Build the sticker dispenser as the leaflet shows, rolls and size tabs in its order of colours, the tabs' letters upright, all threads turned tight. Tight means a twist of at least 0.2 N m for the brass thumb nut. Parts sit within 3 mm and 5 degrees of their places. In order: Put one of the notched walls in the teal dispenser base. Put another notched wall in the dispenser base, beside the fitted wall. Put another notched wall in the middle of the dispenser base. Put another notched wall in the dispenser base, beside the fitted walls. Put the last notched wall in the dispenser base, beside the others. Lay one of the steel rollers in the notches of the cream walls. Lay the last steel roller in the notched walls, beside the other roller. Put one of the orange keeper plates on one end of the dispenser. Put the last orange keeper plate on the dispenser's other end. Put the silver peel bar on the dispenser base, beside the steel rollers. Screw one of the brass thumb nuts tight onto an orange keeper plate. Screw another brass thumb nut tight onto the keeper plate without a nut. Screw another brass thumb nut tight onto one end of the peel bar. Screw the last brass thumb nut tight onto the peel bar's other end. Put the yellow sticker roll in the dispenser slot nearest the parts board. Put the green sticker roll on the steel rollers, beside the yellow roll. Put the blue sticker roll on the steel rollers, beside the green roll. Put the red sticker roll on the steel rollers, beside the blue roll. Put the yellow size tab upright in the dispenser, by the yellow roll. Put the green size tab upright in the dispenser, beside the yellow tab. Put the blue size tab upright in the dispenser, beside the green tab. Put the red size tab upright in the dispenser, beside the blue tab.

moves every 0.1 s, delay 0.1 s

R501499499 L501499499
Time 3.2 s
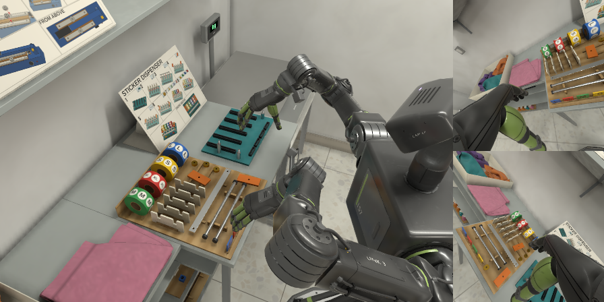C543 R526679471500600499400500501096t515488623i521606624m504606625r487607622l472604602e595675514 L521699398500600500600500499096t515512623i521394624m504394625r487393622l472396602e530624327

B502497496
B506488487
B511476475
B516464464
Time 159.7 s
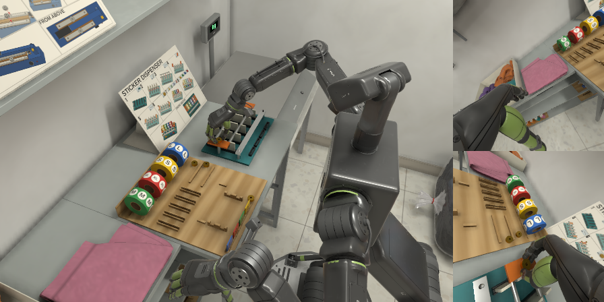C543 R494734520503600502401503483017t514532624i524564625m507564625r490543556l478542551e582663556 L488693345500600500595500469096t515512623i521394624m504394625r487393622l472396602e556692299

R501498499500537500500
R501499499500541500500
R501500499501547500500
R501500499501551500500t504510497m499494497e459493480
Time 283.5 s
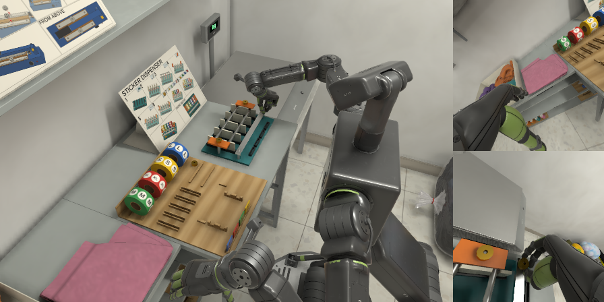C543 R543738574504600501569497572014t510533622i526566626m505556621r490543556l478542551e598678560 L488693345500600500595500469096t515512623i521394624m504394625r487393622l472396602e556691299

Rt506487502i499506500m501518504r500499504l500499503
Rt506488502i498503500m501513503r500498507l500499504
Rt502497501i498499500m501504502l500499503
Rm500499500r500500503l501498504
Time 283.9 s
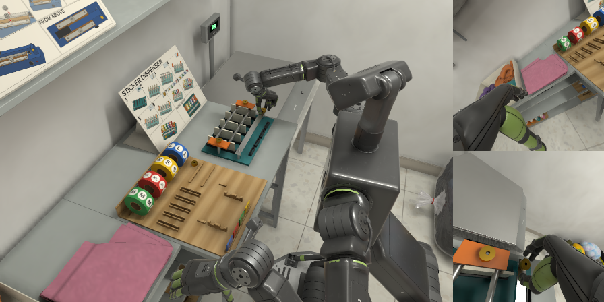C543 R543738575503600501569497572038t516520624i524572626m506573625r490541562l478541555e598678560 L488693345500600500595500469096t515512623i521394624m504394625r487393622l472396602e556691299

Rt499503500r500500502
Rr500500502l501499503
Rt499502500
Rr500500501
Rr500500501
hold
Rt499501500
Rt499502500i500498500
Rt500506499i500496499m500498500r500500499l500501500
R500499500t500501500i500499500m500499501r499500500
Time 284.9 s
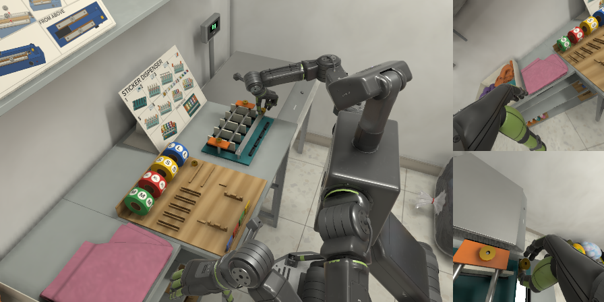C543 R543738575503600501569497572033t515523625i524570626m506571625r490540566l479539559e598678560 L488693345500600500595500469096t515512623i521394624m504394625r487393622l472396602e556691299

R500490500m500499500l500500501
R498479497500499500500
R489475487500496500500e491485499 Le499500500
R477477476500493500500r501500500e479478497
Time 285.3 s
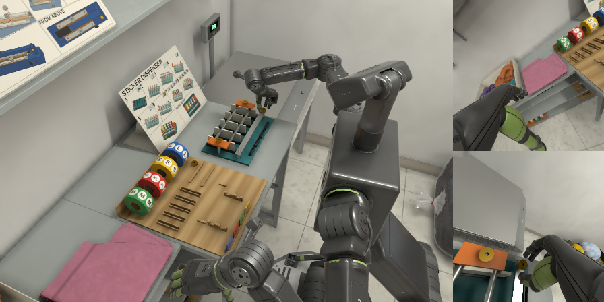C543 R541731572503600501567497574031t515524624i524570626m506570625r489540566l479539560e596675560 L488692345500600500595500469096t515512623i521394624m504394625r487393622l472396602e556691299

R469485468500492500500e468479494
R466494464500491500500e463478491
R465498464500490500500e463480489
R465498464499490500500e462482486
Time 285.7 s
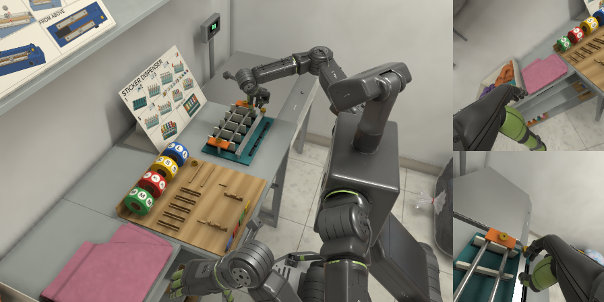C543 R526727558503600502556497583031t515524625i524570626m506570625r490540566l479539560e581665556 L488692345500600500595500469096t515512623i521394624m504394625r487393622l472396602e556691299

R465498463499490500500e461485483
R466498464500490500500e463491482
R465498464500490500500e463495480
R465498463499490501500e464489476
